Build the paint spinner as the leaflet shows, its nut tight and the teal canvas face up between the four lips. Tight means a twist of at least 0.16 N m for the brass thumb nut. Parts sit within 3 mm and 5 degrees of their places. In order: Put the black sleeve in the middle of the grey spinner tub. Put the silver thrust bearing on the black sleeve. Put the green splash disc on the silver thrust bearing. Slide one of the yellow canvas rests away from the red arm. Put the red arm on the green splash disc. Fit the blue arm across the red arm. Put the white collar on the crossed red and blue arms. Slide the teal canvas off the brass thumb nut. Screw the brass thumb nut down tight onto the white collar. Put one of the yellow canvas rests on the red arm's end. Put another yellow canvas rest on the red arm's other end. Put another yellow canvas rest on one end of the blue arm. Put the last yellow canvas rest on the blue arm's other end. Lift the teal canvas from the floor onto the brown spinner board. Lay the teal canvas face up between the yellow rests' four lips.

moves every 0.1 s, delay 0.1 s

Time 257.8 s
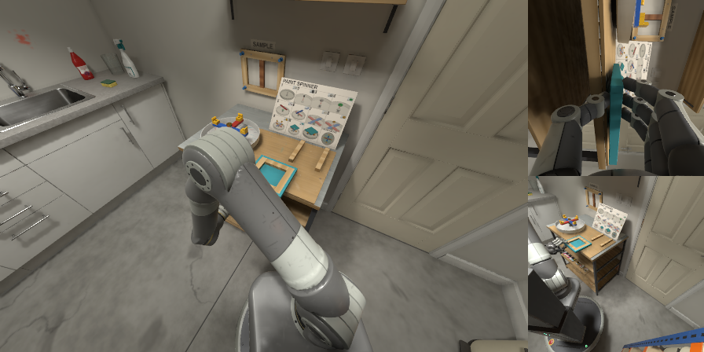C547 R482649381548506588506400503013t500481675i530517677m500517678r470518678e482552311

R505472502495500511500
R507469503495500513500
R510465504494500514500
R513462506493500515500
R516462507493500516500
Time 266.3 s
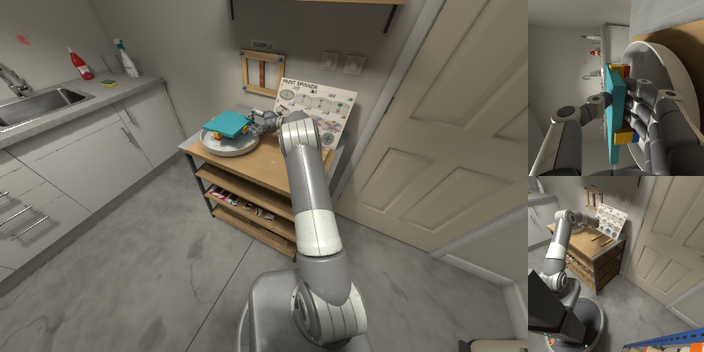C547 R481626469414521546518598489013t500482675i530518678m500518679r470519678e525570349

R500504499500500499500t500517493i500489496m500486495r500487495
hold
R499501500
hold
hold
hold
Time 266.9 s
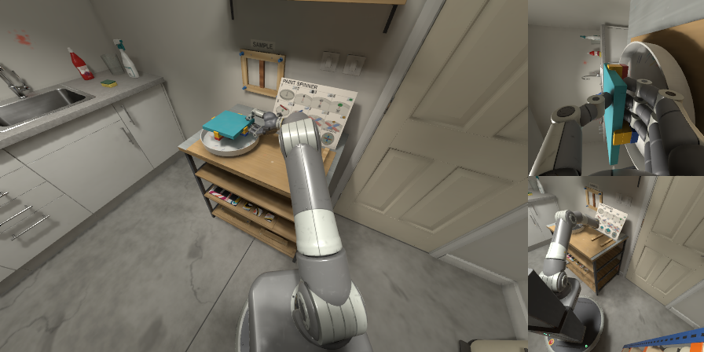C547 R481628469414521547518598489013t500482674i530519679m500518679r470518678e525570350

Rt500508497i500494498m500493497r500493498
Rt500499500i500499500m500499500r500499500
Rt500499500i500502500m500502500r500501500
Rt500498500i500503500m500503500r500503500
Rt500497500i500504500m500504500r500504500
R500500500t500492500i500508499m500509499r500508499
Rt500481500i500514499m500515499r500515499
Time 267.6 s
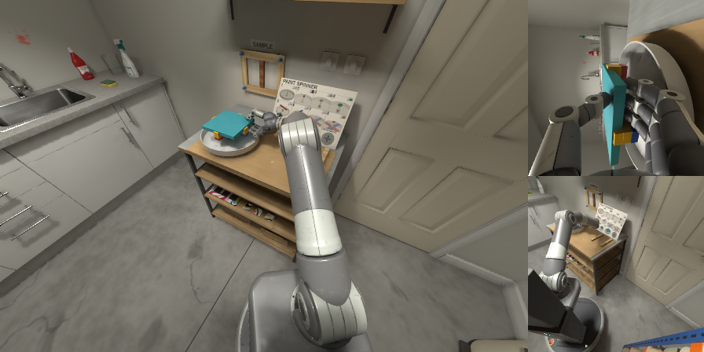C547 R481628469414522546518598489019t500479675i530522679m500522679r470521679e524570349

Rt500481501i500513500m500514499r500513500
Rt500488501i500509500m500514499r500509500
Ri500505500m500511499r500505500
Rm500511500
Ri500503500m500511500r500502500
